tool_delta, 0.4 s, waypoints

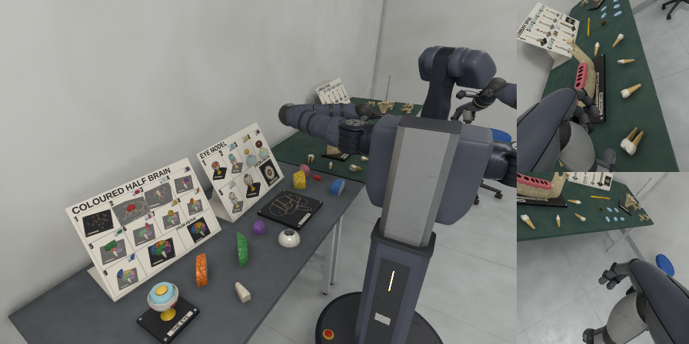R 828 468 1209, 0 100 0, 4 0 100, 69, tips 15 5 124, 24 88 125, 6 89 125, -10 40 66, -21 40 59. L 468 583 1352, 0 100 0, -24 0 -97, 34, tips 15 -13 110, 15 -81 111, 6 -44 74, -10 -40 66, -22 -39 60. Base. Camera 730, -2 47 88, 100 4 0

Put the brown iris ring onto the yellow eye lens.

R500500500500500500499t500500500i500500500m500501500r500500500l500500500 L378492525500499440501t500500500i500500500m500500500r500500500l500501499 B500500500
